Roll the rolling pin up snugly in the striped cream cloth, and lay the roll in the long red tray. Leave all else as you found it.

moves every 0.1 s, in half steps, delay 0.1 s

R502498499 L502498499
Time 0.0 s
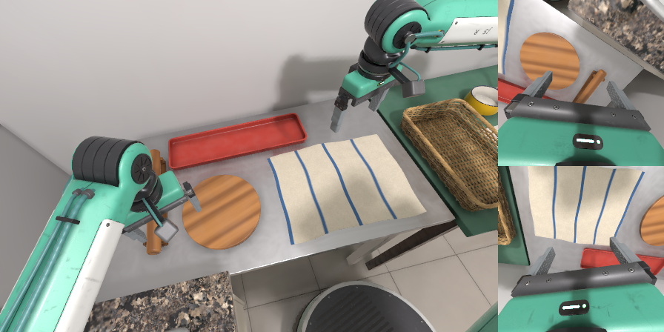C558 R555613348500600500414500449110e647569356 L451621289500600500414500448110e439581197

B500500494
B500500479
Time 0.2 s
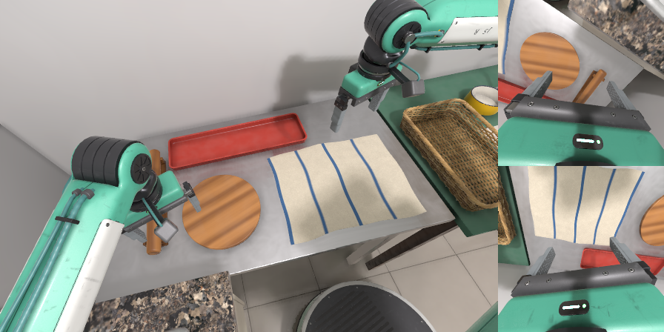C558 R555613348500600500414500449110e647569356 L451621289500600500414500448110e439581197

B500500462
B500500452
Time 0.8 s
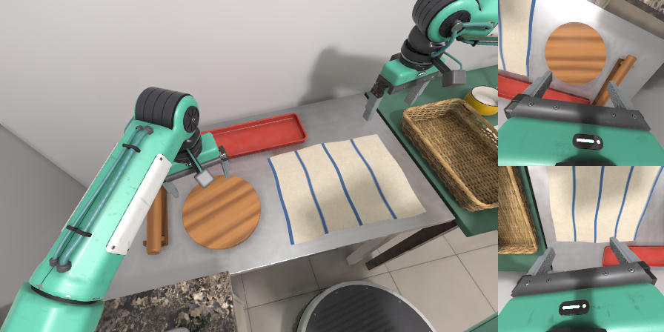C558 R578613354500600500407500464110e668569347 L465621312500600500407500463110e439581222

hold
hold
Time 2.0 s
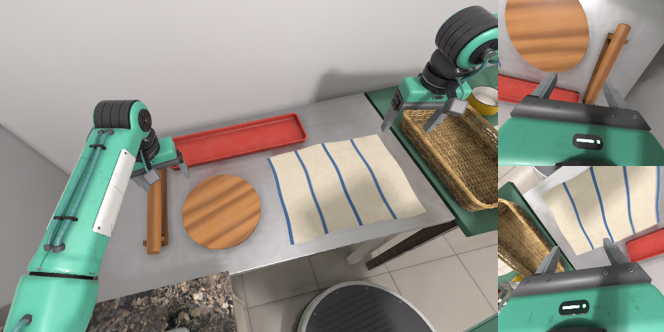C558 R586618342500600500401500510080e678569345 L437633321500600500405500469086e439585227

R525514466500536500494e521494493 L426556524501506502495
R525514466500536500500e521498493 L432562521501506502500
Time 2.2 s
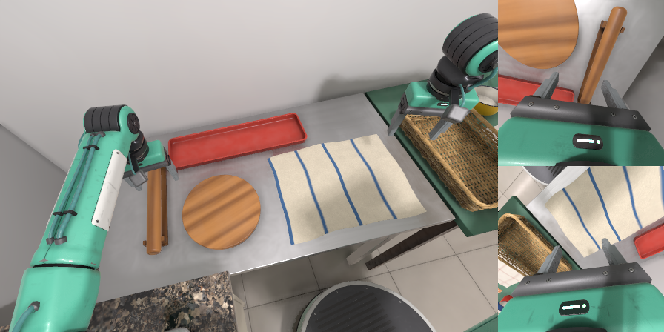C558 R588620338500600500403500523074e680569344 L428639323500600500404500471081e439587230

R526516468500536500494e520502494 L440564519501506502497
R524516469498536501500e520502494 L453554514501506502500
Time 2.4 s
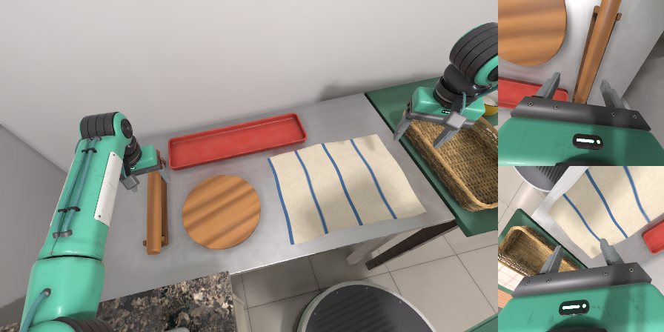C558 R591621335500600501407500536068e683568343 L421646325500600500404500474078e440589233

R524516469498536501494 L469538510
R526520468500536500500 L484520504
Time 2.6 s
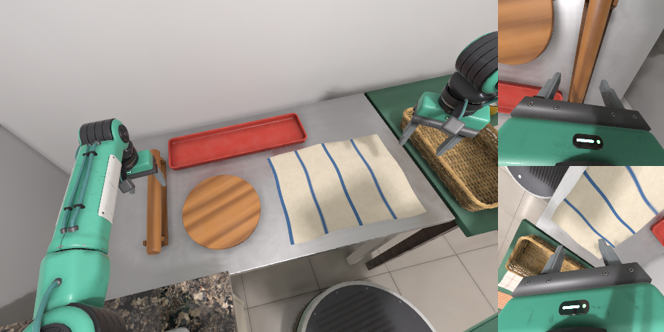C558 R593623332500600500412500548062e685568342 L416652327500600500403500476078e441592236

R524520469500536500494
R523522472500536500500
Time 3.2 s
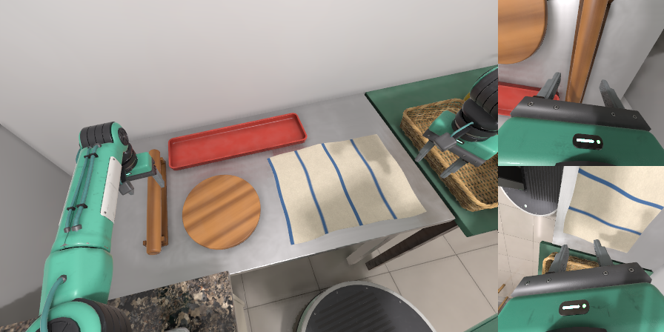C558 R600631323500600500438500579044e690570341 L415654327500600500403500476078e441593238

R519526476500536500494
R519528476500536500500
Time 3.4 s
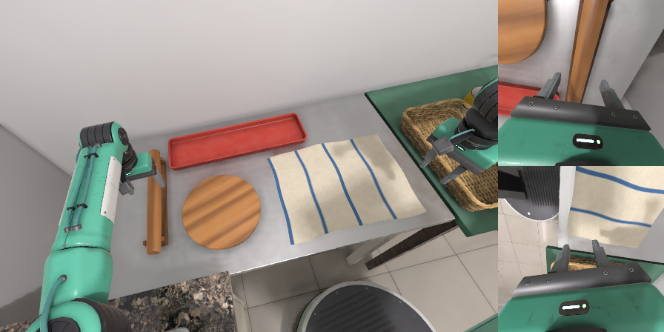C558 R602634320500600500450500586038e691570340 L415653327500600500403500476078e441593238

R519530476500536500494
R517532477500536500500
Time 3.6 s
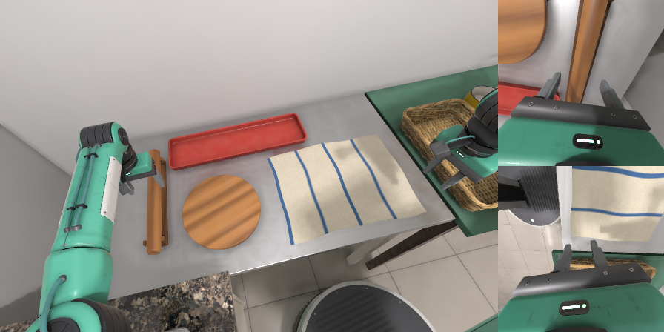C558 R603637318500600500461500592032e692571340 L415653327500600500403500476078e441593238

R515528481500532500500
R509516488500520500500
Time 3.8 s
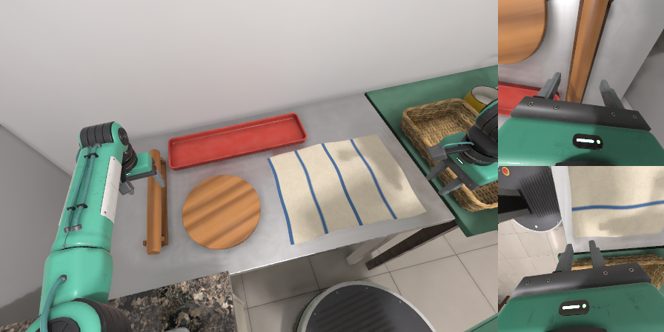C558 R605641315500600500474500597032e693572340 L415653327500600500403500476078e441593238

hold
hold
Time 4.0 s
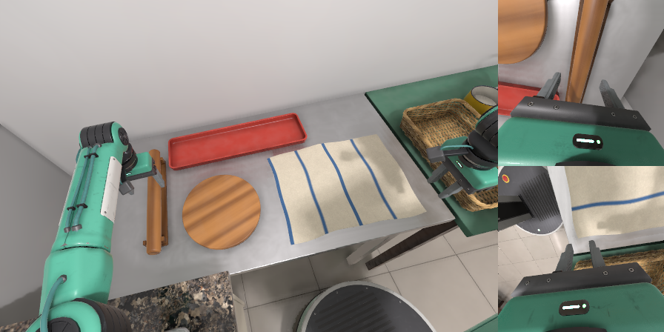C558 R606642315500600500480500598032e693573340 L415653327500600500403500476078e441593238

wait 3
R504498498 L504496498
L505494497
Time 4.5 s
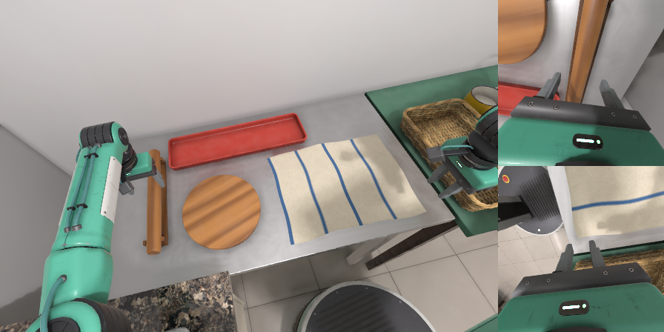C558 R606642315500600500480500598032e693573340 L415653327500600500403500476078e441593238

hold
R503498496
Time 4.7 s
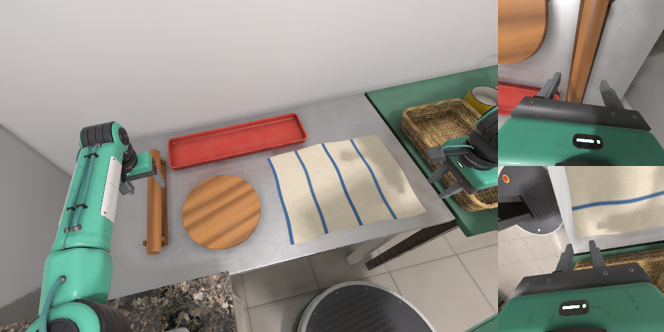C558 R606642315500600500480500598032e694573340 L415653327500600500403500476078e441593237

L502498499
L502502499500502500496
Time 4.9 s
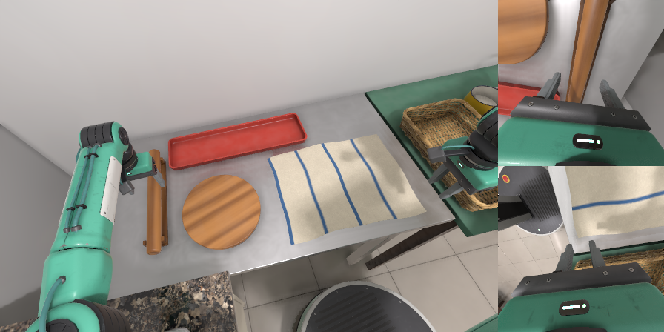C558 R606642314500600500480500598032e694573340 L415653327500600500403500476078e441593237

R502500499 L501514502
L500528504500504500500
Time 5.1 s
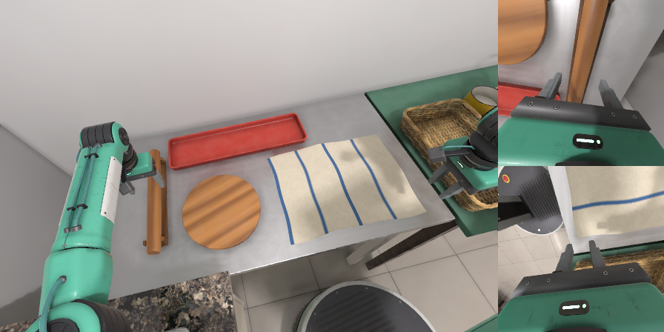C558 R606642314500600500480500598032e694573340 L415654327500600500403500476074e441593237

L501544502
L501554497
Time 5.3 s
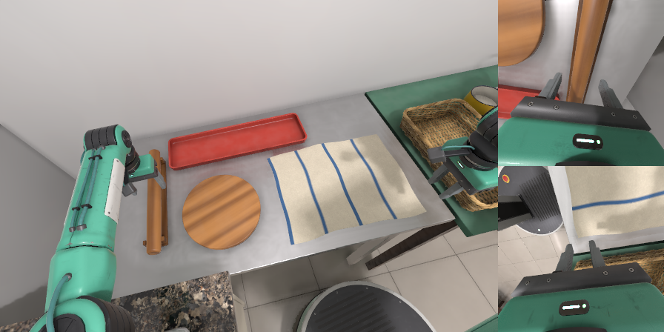C558 R606642314500600500480500598032e694573340 L415658328500600500402500478074e441594238

L501548497
L502538499500500500493
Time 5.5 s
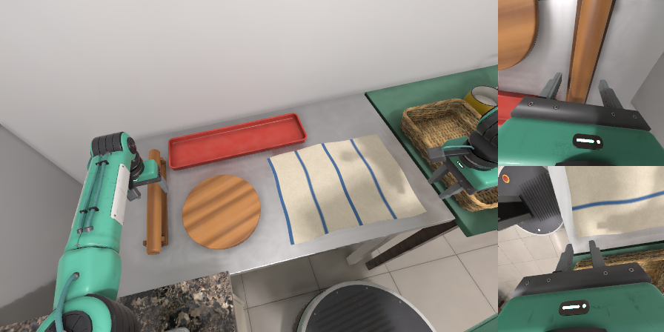C558 R606642314500600500480500598032e694573340 L415664328500600500402500478074e442597239

L502522499
L502510499
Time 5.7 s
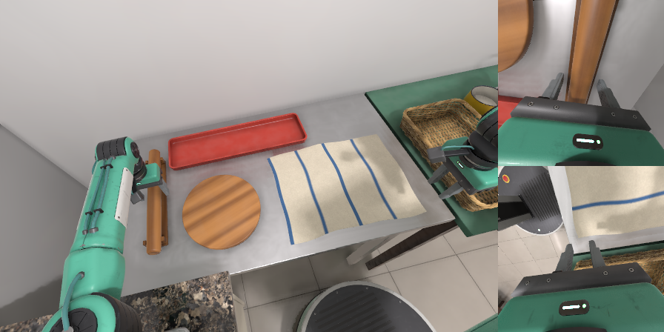C558 R606642314500600500480500598032e694573340 L415668328500600500402500478067e442599239

hold
hold
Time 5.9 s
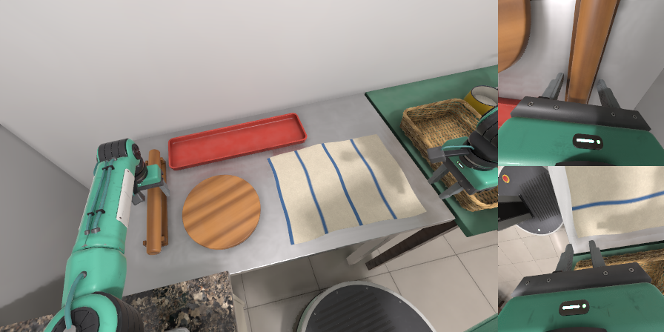C558 R606642314500600500480500598032e694573340 L415668328500600500402500478067e442600239

L503496496500500500460
L503496496500500500460
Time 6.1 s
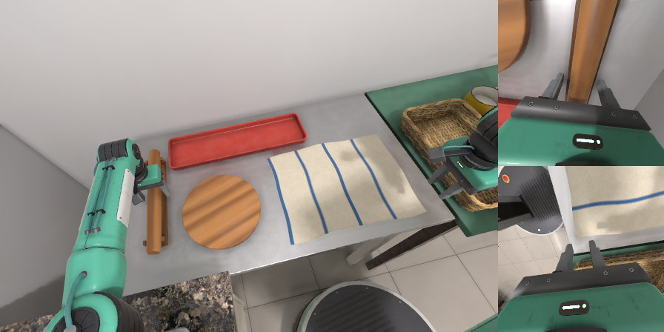C558 R606642314500600500480500598032e694573340 L415668328500600500402500478056e442600240

L502496499500500500460
L502498499500500500490
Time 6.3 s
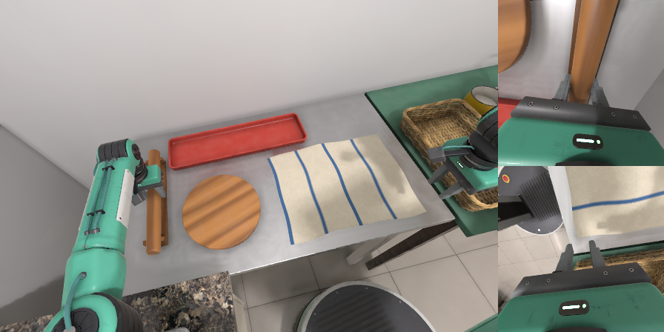C558 R606642314500600500480500598032e694573340 L415668328500600500402500478038e442600239

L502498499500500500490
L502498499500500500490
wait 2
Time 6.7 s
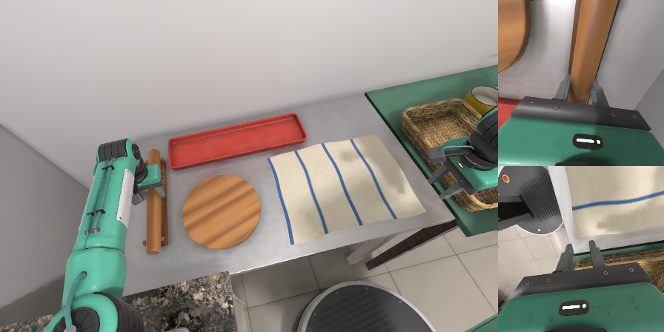C558 R606642314500600500480500598032e694573340 L415668328500600500402500478038e442600240

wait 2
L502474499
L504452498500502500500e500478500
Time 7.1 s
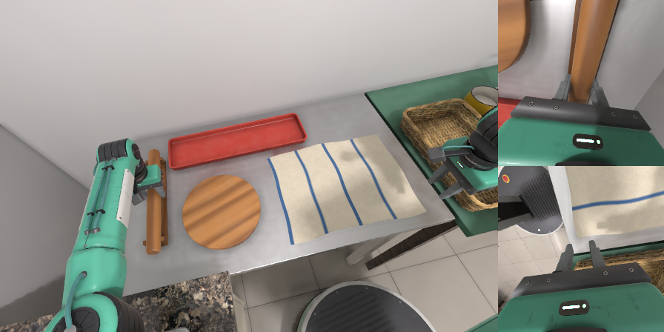C558 R606642314500600500480500598032e694573340 L415668328500600500402500478038e442600240

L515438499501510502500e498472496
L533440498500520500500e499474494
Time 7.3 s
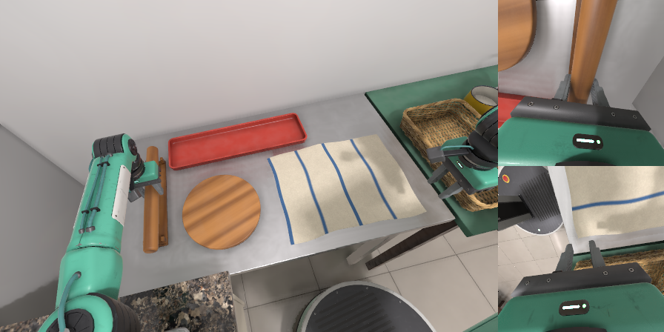C558 R606642314500600500480500598032e694573340 L415663328500600500402500479039e442598239

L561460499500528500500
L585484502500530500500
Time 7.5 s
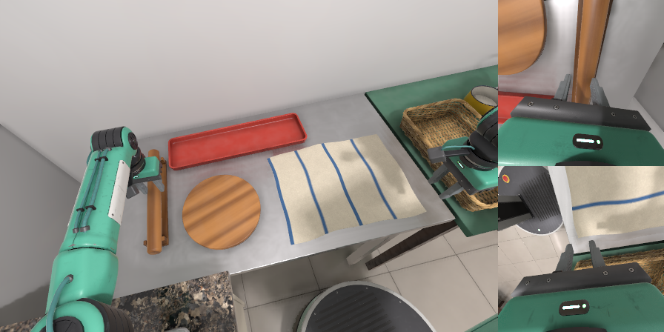C558 R606642314500600500480500598032e694573340 L419657328500600500401500488039e441595238

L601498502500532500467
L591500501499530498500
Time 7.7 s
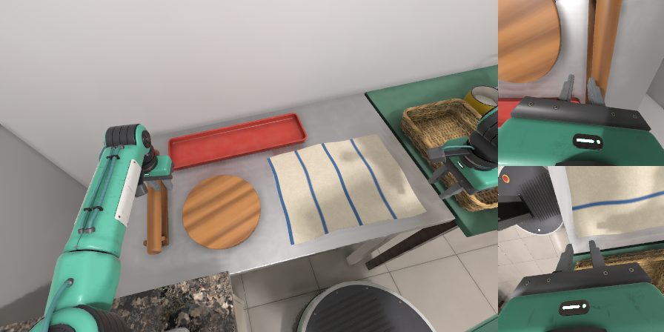C558 R606642314500600500480500598032e694573340 L429656329500600500400500499028e441594236

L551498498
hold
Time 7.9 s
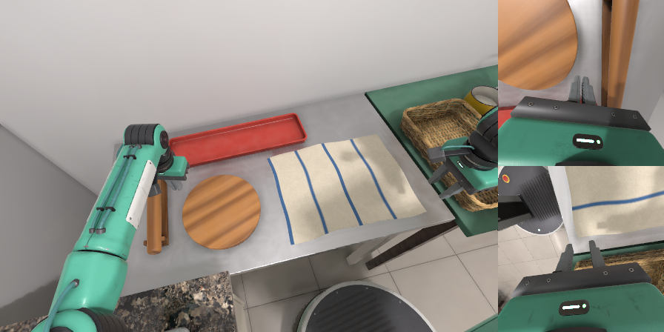C558 R606642314500600500480500598032e694573340 L438656329500600500400500510000e440594235

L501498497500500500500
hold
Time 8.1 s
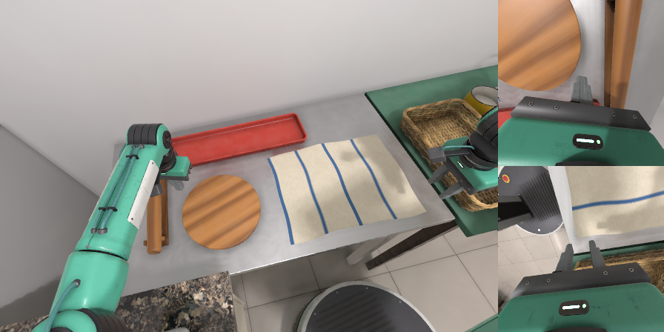C558 R606642314500600500480500598032e694573340 L438656328500600500400500510000e440594235

hold
L480494497500490500519
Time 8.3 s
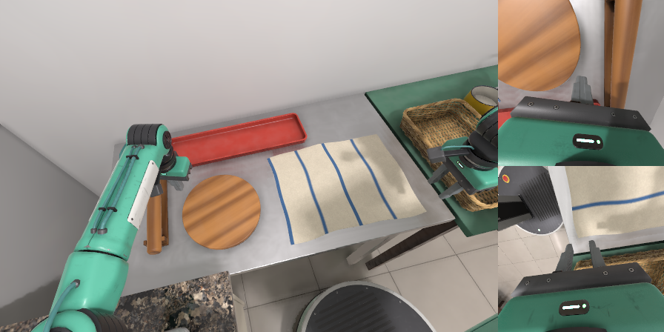C558 R606642314500600500480500598032e694573340 L438656328500600500400500510000e440594235

L455490497500480500540
L433488498500472500540
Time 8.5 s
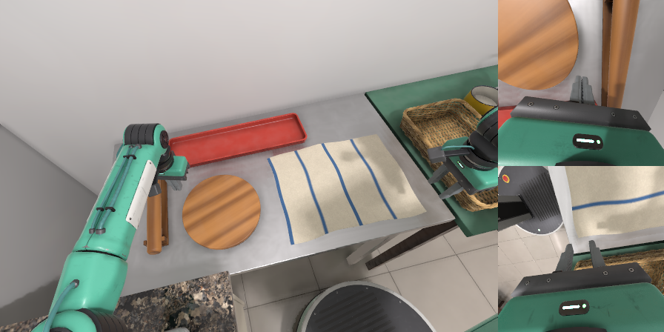C558 R606642314500600500480500598032e694573340 L435656328500600500400500505012e440594235

L424488498500466500540
L426492497501466502532
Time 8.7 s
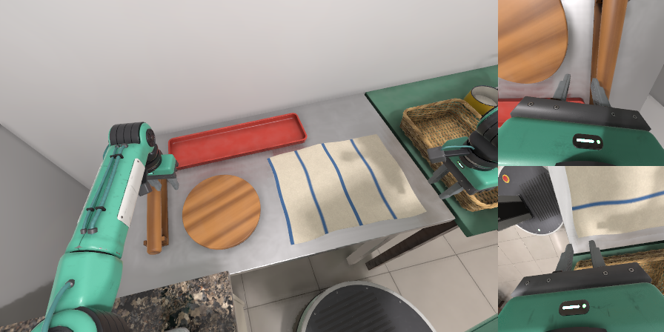C558 R606642314500600500480500598032e694573340 L428655328500600500400500494051e440594236

L435502497501472502500
L459528499501484502500e505512518
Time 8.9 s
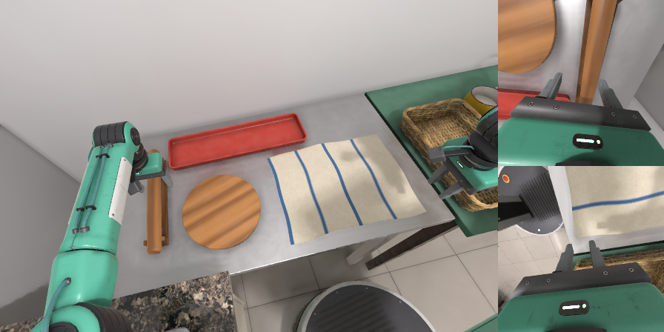C558 R606642314500600500480500598032e694573340 L420654328500600500402500482073e441595237

L479552500e506518515
L495560498e504522516
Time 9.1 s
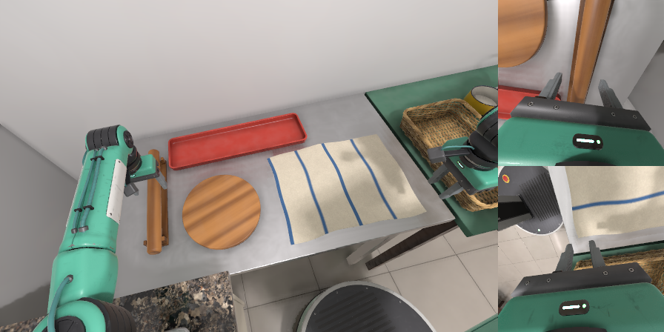C558 R606642314500600500480500598032e694573340 L416658328500600500403500477073e441596238

L499552498500500500493
L502530499
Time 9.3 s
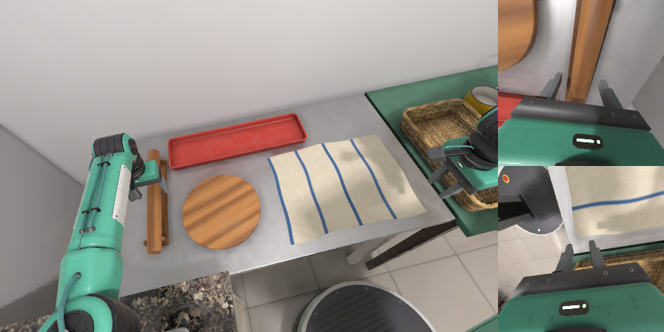C558 R606642314500600500480500598032e694573340 L415665328500600500403500478073e442598239

L504512498
L504502498
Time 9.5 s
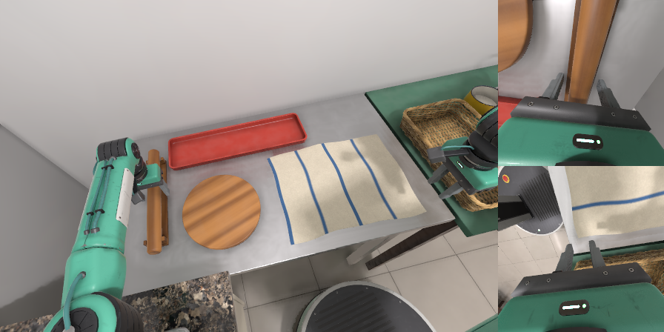C558 R606642314500600500480500598032e694573340 L415668328500600500403500477066e442600239

hold
hold
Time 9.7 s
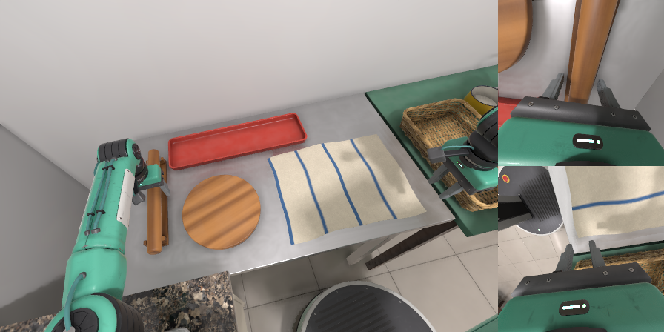C558 R606642314500600500480500598032e694573340 L415668328500600500403500477066e442600239

L502496499500500500460
L502496499500500500460
L502496499500500500460
hold
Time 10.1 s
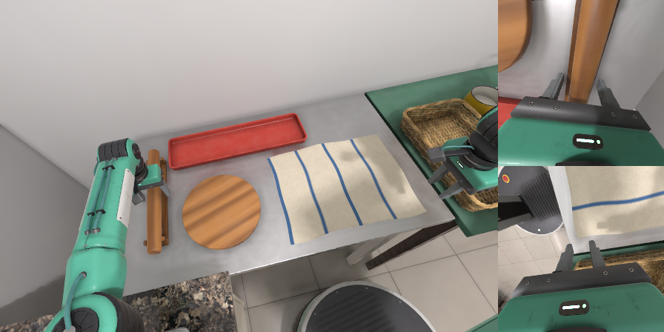C558 R606642314500600500480500598032e694573340 L415668328500600500403500477066e442600239

hold
L504498498501500502460
